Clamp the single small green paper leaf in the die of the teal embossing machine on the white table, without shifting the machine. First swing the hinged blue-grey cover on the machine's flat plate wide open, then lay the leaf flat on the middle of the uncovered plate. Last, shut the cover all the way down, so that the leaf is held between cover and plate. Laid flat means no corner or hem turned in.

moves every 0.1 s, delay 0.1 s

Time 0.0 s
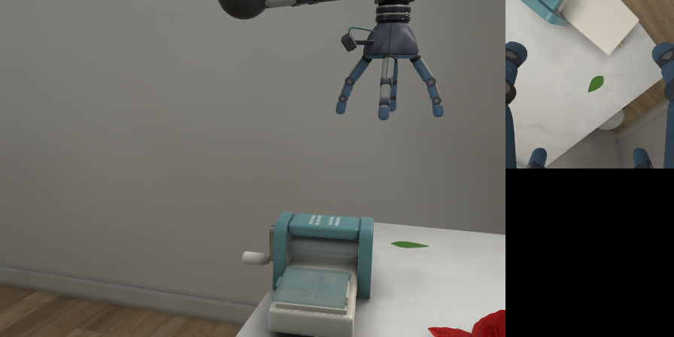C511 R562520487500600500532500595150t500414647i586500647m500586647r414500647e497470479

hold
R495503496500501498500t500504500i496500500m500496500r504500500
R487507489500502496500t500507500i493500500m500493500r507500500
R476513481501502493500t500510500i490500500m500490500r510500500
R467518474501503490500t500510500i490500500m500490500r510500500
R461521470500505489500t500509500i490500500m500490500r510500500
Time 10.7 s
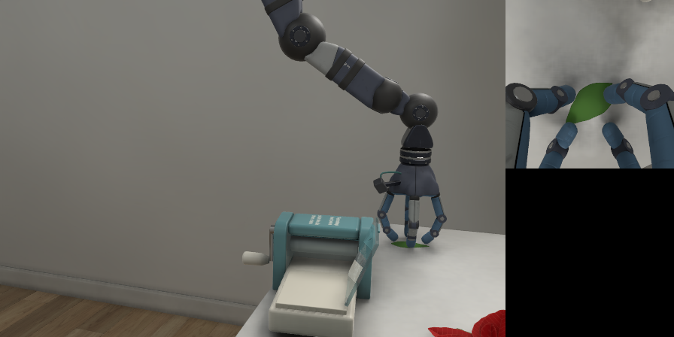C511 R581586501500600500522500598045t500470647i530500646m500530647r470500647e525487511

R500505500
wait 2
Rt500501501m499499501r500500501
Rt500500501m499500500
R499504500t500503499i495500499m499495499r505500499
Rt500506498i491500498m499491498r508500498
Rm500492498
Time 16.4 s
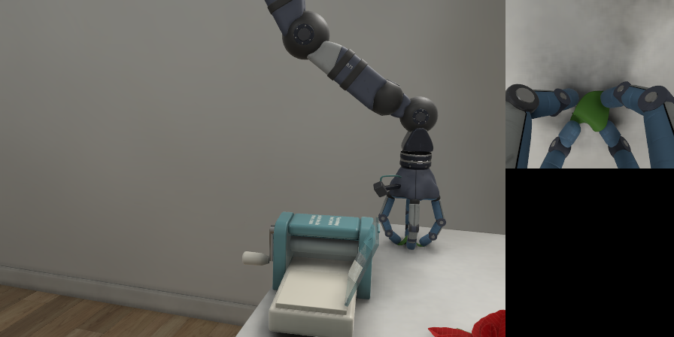C511 R581587501500600500523500597033t500475645i525500644m500524644r476500644e527486511

Ri497500500r503500500
Rt500495503i506500503m500506503r493500503
Rt500494503r491500504
Rt500494503i508500503r490500503
Rt500495502i506500503r493500503
Rr494500502
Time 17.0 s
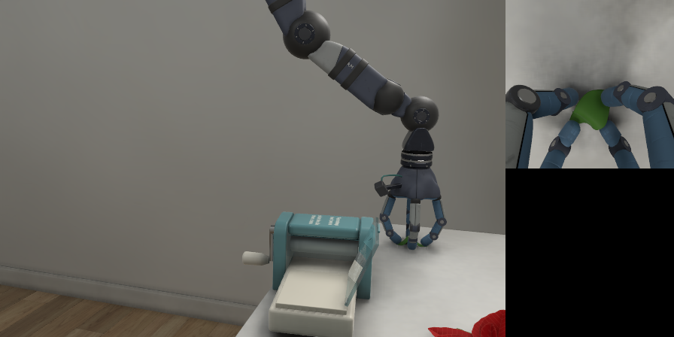C511 R581587501500600500523500597038t500473646i527500646m500527646r473500646e527486511

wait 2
Rt500501500i500500501m500499500r500500501
Rt500505500i496500500m500496500r505500500
Rt500504499i495500499m500496499r504500499
Rt500504498i495500498m500496499r505500498
Rt500503499i495500499m500497499r504500499
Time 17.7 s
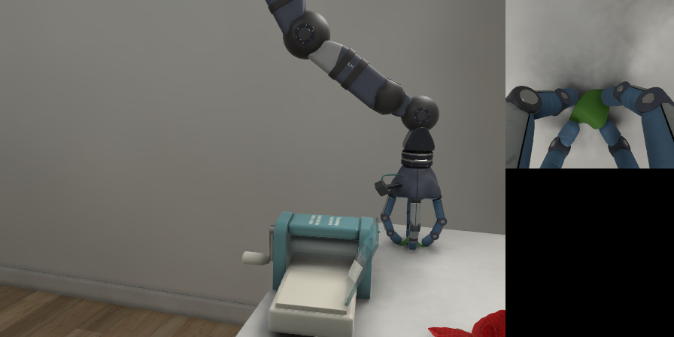C511 R582586501500600500523500597035t500474647i526500647m500525647r474500647e527486511

Ri497500499
hold
Rt500501500m500499500
Ri499500500m500499500r501500500
Rt500499501i502500501m500501501r499500501
R498500500
R498497500i502500502
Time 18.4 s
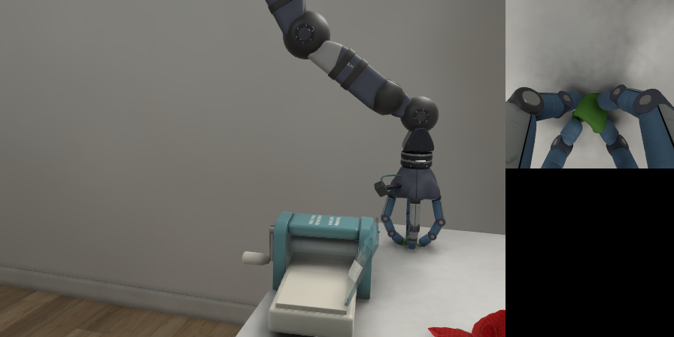C511 R581587501500600500523500597029t500477646i522500646m500522646r477500646e527486511

R499494500r499500501
R500492500
R500494500i499500500
R500498500r501500500
hold
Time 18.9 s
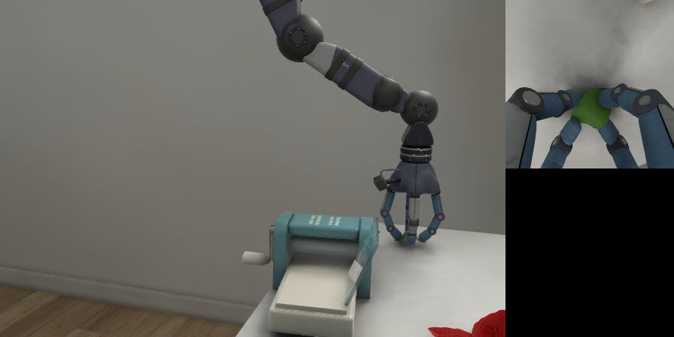C511 R581584501500600500523500597031t500476647i524500647m500523647r476500647e524488512

R500499500i500500499
R500494500
R500488500
R500481500
R500476500
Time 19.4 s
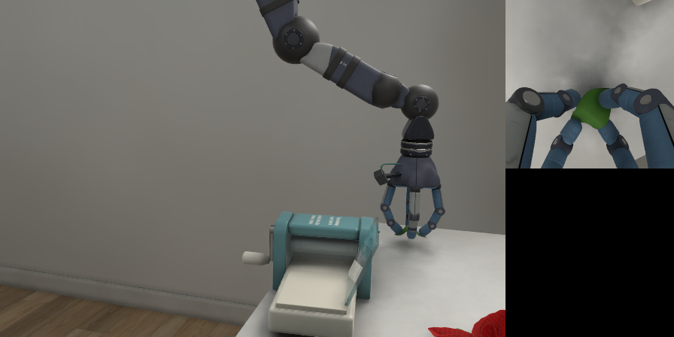C511 R581580501500600500523500597031t500476647i524500646m500523647r477500647e522488512

R499474500
R500473500
R500473500
R500473500
R500473500
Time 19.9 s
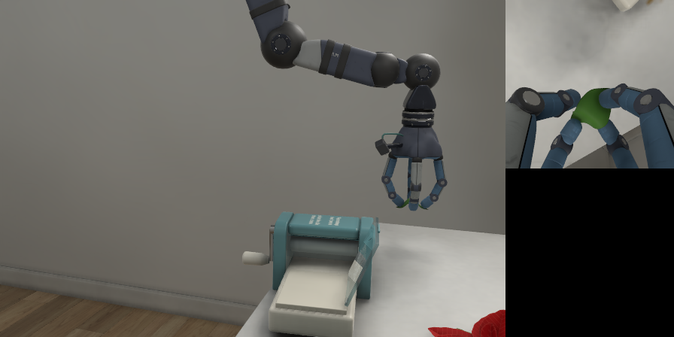C511 R581565501500600500523500597031t500476647i524500646m500523647r477500647e516491513

R500474500
R500479500
R500486500
R501493500
hold
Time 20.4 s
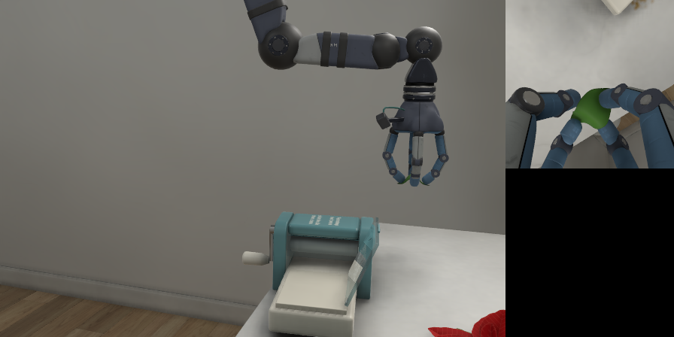C511 R581554501500600500523500597031t500476647i524500646m500523647r477500647e515491514

hold
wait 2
B499499500
B499497500
B498496500
B497495500
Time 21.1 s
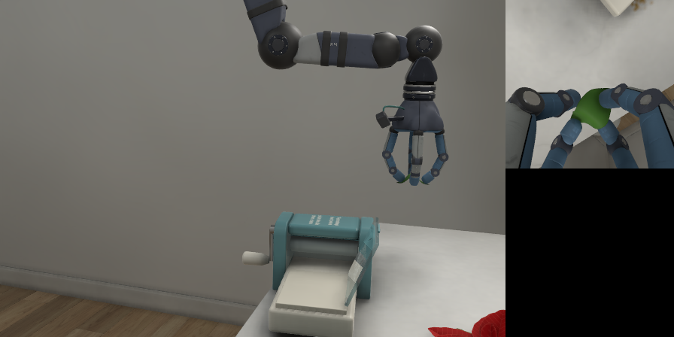C511 R580554500500600500523500597031t500476647i524500646m500523647r477500647e515491513

B497494500
B496492500
B496491500
B496491500
B496492500
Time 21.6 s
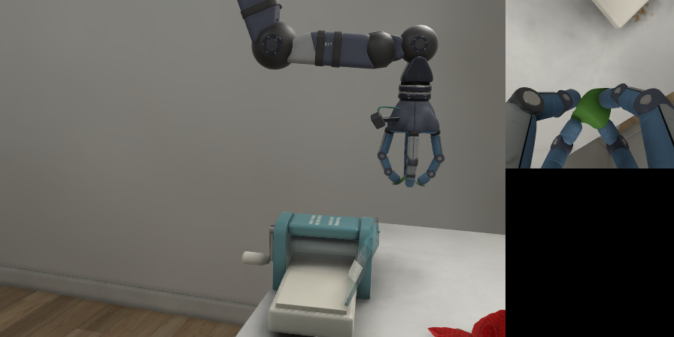C511 R577554497500600500523500597031t500476647i524500646m500523647r477500647e512491510

B495491500
B495491500
B495491500
B496492500
B497493500
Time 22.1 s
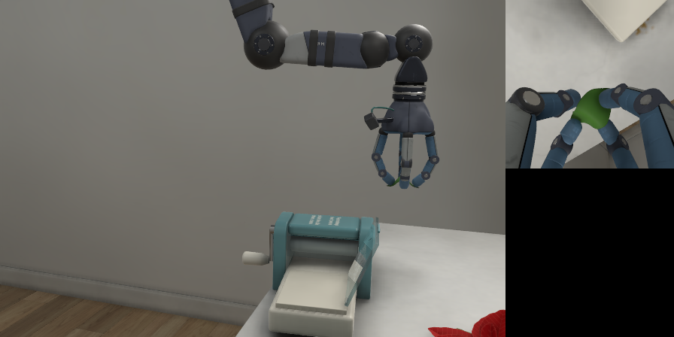C511 R573554493500600500523500597031t500476647i524500646m500523647r477500647e508491506

B497494500
B497495500
B498496500
B499497500
hold
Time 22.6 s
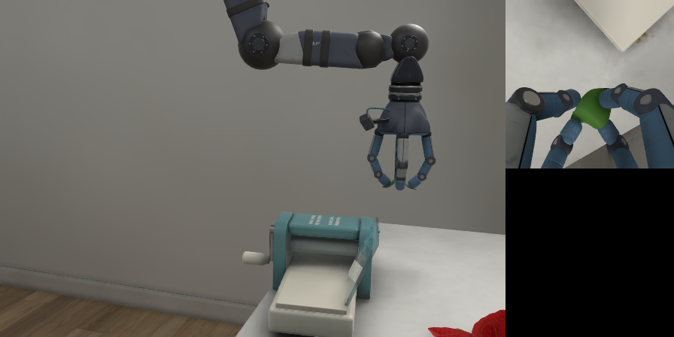C511 R571554491500600500523500597031t500476647i524500646m500523647r477500647e505491504

hold
B499499500
B498497500
B497495500
B497494500
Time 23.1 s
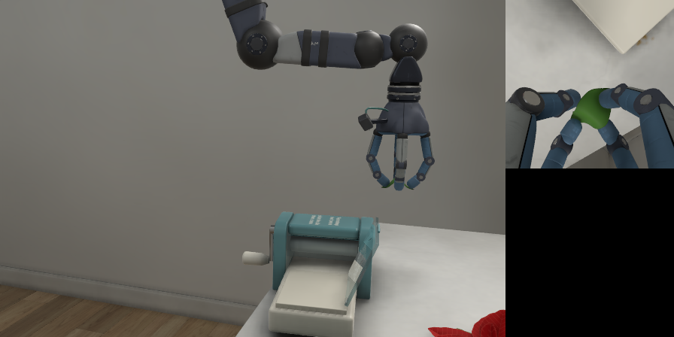C511 R570554490500600500523500597031t500476647i524500646m500523647r477500647e505491503

B497493500
B496493500
B496492500
B496491500
B496491500
